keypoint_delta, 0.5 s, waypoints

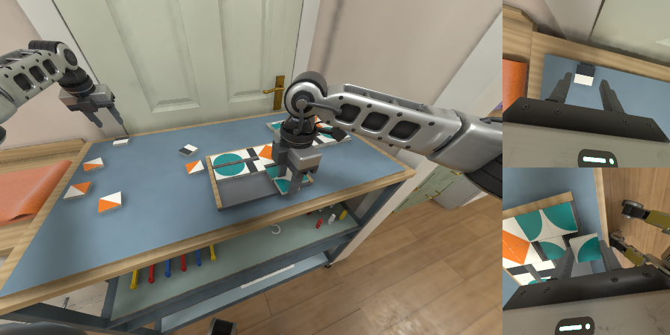R 89 305 285, 0 100 0, 33 0 -94, 47. L -489 269 535, -10 95 29, 94 0 34, 52. Base. Head 10 42. Camera 368, 0 67 74, 100 0 0

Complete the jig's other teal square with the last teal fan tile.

R501517503502499494498499504 L500500500 B500500500
